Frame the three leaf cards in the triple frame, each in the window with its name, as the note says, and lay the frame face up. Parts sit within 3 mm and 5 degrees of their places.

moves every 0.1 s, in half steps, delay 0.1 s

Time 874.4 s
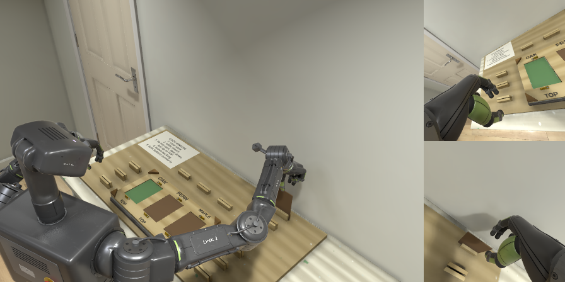C534 R568735520500600500572500570036t515521624i523572625m506572625r490541566l478539559e522700433 L383734554500600500453500412036t515479624i524427625m506428625r490459566l479461560e311723502

hold
R502506499500502500500t500505500i500496500m500495500
R502516499500504500500
R501528502500506500500t500505500i500496500m500495500
R502534503500506500500t500504500i500496500m500495500
R501534502t500504500i500496500m500495500
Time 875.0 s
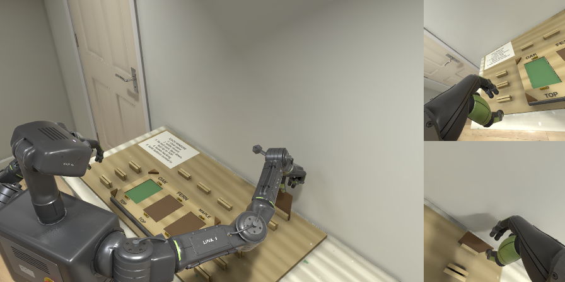C534 R568740521500600500574500567027t515526624i523568625m506567625r490541566l478539559e521702434 L383734554500600500453500412036t515479624i524427625m506428625r490459566l479461560e311723502

R502528499t500504500i500496500m500495500
R500520497t500504500i500495500m500495500
R499512496t500504500i500496500m500495500
R498504497t500504500i500495500m500495500
Rt499504500i500495500m500495500
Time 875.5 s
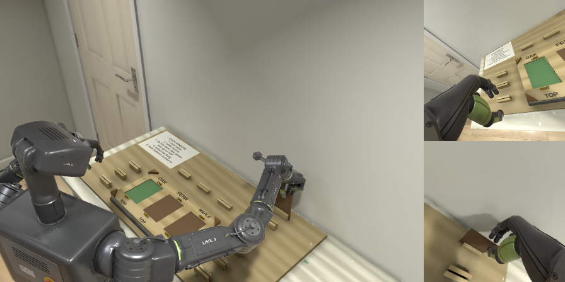C534 R569746521500600500574500567014t516532624i523562625m506560625r490541566l478539559e520704434 L383734554500600500453500412036t515479624i524427625m506428625r490459566l479461560e311723502

R499498498t499504500i500495500m500495500
Rt500505500i500495500m500495500
Rt500505500i500495500m500495500
Rt500505500i500495500
Rt500501500i500497500m500499500
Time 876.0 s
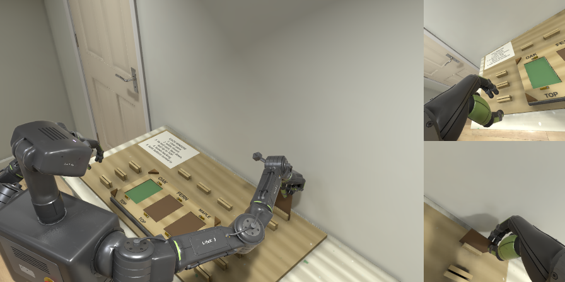C534 R569747521500600500574500567001t515538625i524554626m506553626r490541566l478539559e520704434 L383734554500600500453500412036t515479624i524427625m506428625r490459566l479461560e311723502

Rt501505498i500499499m500497498r500500499
Rt501510496i499497498m500495497r500500497l501500498
Rt501513495m500494496
Rt501511496i499496498r500500497l501501497
Rt501511496i499495498m499493497r500500497
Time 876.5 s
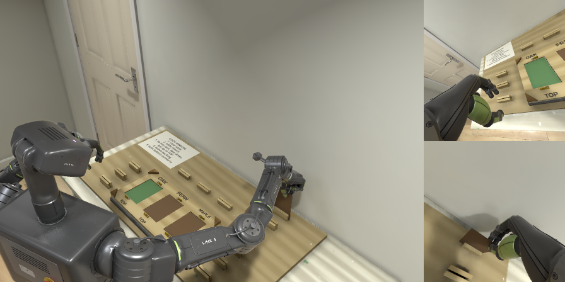C534 R569747521500600500574500567000t515539624i524553625m507553625r490541563l479539557e520704434 L383734554500600500453500412036t515479624i524427625m506428625r490459566l479461560e311723502

R498494497l501500498
R499486496r500500497l500500498
R500474497
R499456498i499496499r500500497l500500498
R493442498
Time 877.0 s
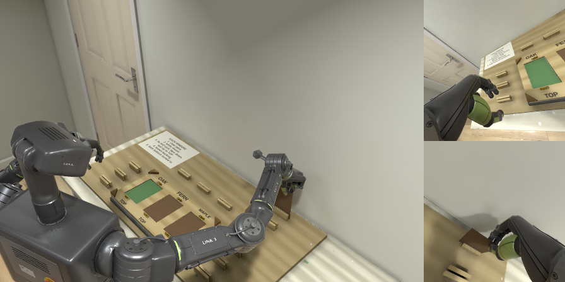C534 R569742521500600500574500567000t515539624i524553625m506552626r490541560l479540554e521702435 L383734554500600500453500412036t515479624i524427625m506428625r490459566l479461560e311723502

R475434497503500498500r500501497l500501498
R452434500505498496500
R423458499508496497500
R402484501509496495500i499495498r499501499l500501499e511516469
R392500501511496494500
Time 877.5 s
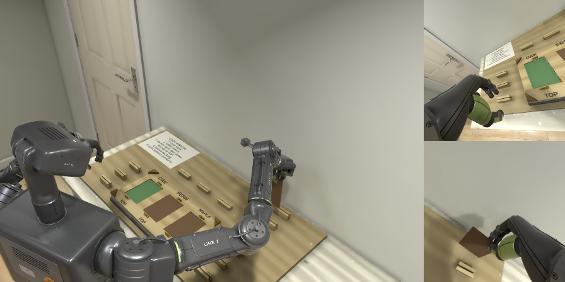C534 R553729522504600506573493568000t515539624i524554625m506552625r490542557l478541552e524702428 L383734554500600500453500412036t515479624i524427625m506428625r490459566l479461560e311723502

R392500501512494496500
R389500501512494496500
R392500501512494493500
R390502503514494492500
R390500503517496492500
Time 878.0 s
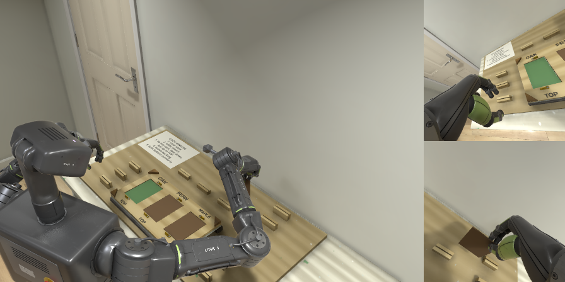C534 R523730523510598518568480570000t515539624i524553625m506552625r490542556l478542552e523709426 L383734554500600500453500412036t515479624i524427625m506428625r490459566l479461560e311723502

R390500500517496492500e483520521
R390500500515494490500
R392500501515494490500
R392500501515494490500
R394500502515496490500
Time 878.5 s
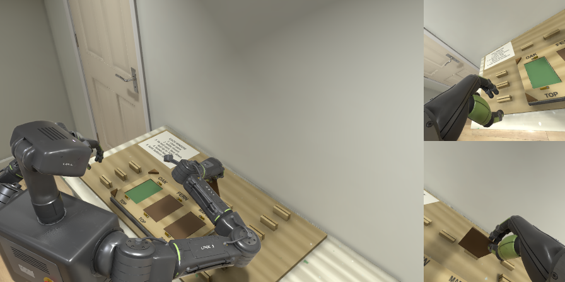C534 R493730525518592534562463569000t515539624i524553625m506552625r490542556l478542552e516716434 L382734554500600500453500412036t515479624i524427625m506428625r490459566l479461560e311723502

R392502501515496490500e457520549
R393500500517494489500e453516550
R396500500517494489500e446520551
R393502500515494490500e438518554
R393500500515496490500e432514553
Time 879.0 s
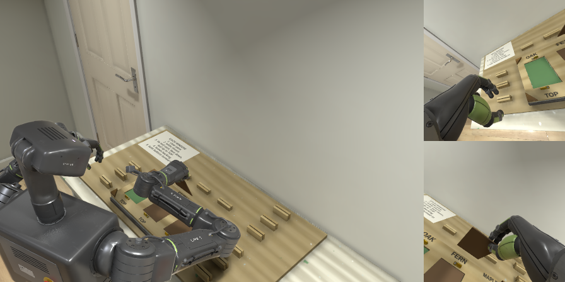C534 R463730526524584549554447565000t515539624i524553625m506552625r490542556l478542552e502722448 L382734554500600500453500412036t515479624i524427625m506428625r490459566l479461560e311723502

R394500502515496490500e427512550
R394502502515494490500e425510547
R395502499515494490500e421508542
R395500499517494489500e416506538
R399502501517494489500e413518525
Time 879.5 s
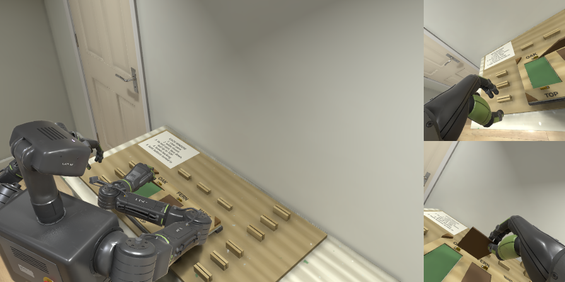C534 R434730528529573562545432558000t515539624i524553625m506552625r490542556l478542552e480724461 L382734554500600500453500412036t515479624i524427625m506428625r490459566l479461560e311723502

R404508501515494490500e411540507
R432520498515494490500e434548488
R461532495518494491500t500510497r500501499l500500499e465544479
R486530496515494493500e485534478
R498522497509496495500e496522482
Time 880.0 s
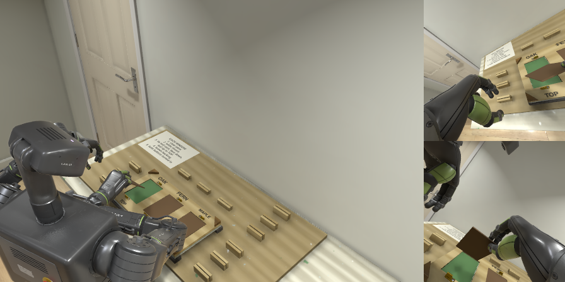C534 R417736529532560574536421549000t515539624i524553625m506552626r490543556l478542551e466735458 L382734554500600500453500412036t515479624i524427625m506428625r490459566l479461560e312723503

R503512498e498510491
hold
hold
hold
hold
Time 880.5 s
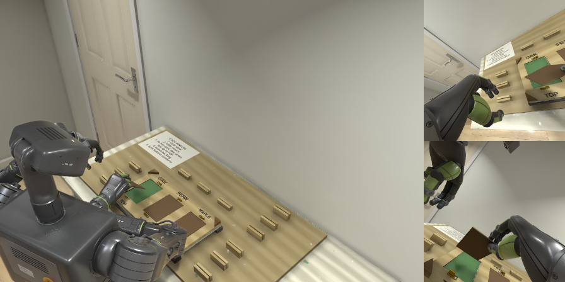C534 R417738529532558575535419548000t515539624i524553625m506552626r490543556l478542551e466736457 L382734554500600500453500412036t515479624i524427625m506428625r490459566l479461560e311723502

hold
hold
hold
hold
R503496498
hold
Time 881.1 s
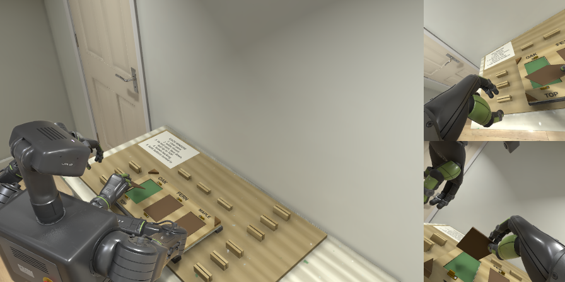C534 R418738529532558575535419548000t515539624i524553625m506552626r490543556l478542551e466736457 L382734554500600500453500412036t515479624i524427625m506428625r490459566l479461560e311723502

hold
hold
B500503496
B501511486
B501523472
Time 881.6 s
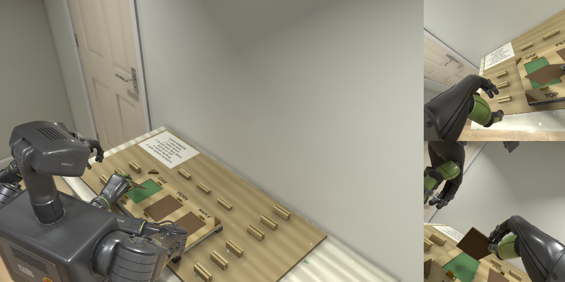C534 R419738529533558574536419547000t515539624i524553625m506552626r490543556l478542551e466736457 L384734555500600500451500413036t515479624i524427625m506428625r490459566l479461560e311723505

R494500502 B502534459
B503542448
B504546443
B504548441
B504547442
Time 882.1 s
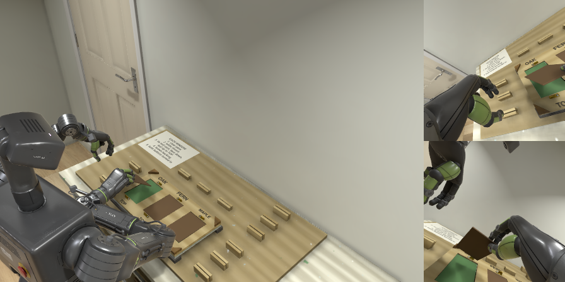C534 R421738537547558566544419540000t515539624i524553625m506552626r490543556l478542551e454736456 L392734570500600500435500424036t515479624i524427625m506428625r490459566l479461560e312723534

B504541448
B503532459
B502523471
B501511487
hold
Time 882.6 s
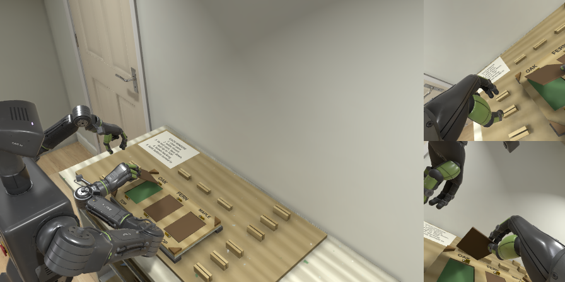C534 R425738542556558559549420533000t515539624i524553625m506552626r490543556l478542551e447736457 L401734578500600500425500433036t515479624i524427625m506428625r490459566l479461560e317723554

hold
hold
hold
hold
hold
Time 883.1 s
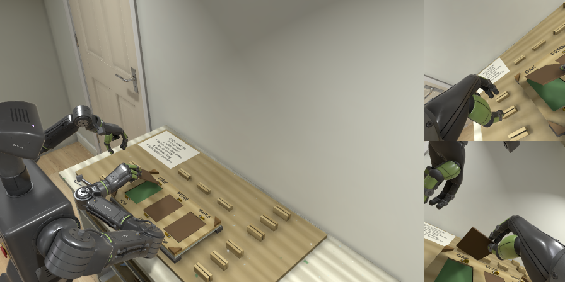C534 R425738542556558559549419533000t515539624i524553625m506552626r490543556l478542551e447736457 L401734578500600500425500433036t515479624i524427625m506428625r490459566l479461560e316723553

hold
hold
hold
hold
R499498498 L499498498
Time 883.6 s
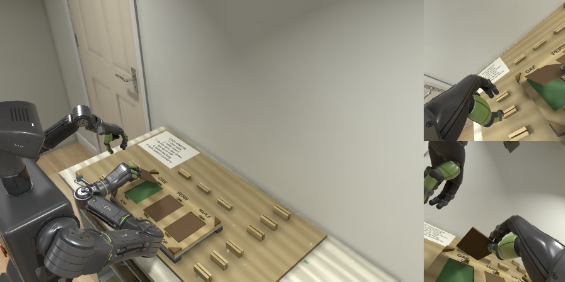C534 R425738542556558559549419533000t515539624i524553625m506552626r490543556l478542551e447736457 L401734578500600500425500433036t515479624i524427625m506428625r490459566l479461560e317723553

hold
hold
hold
R500504497499498498500
R499512498499496498500e494514489
R499520498498496497500e493520485
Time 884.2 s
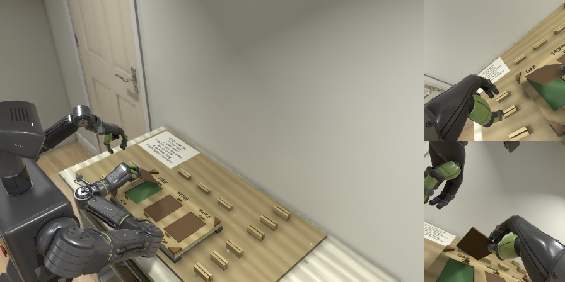C534 R425739542555558559548419534000t515539624i524553625m506552626r490543556l478542551e446737456 L401734578500600500425500433036t515479624i524427625m506428625r490459566l479461560e316723553

R499522498498494497500e493518485
R499520498498494497500e494516487
R500514500e493516488
R500516500500498497500e491516489
R500516497e490516487
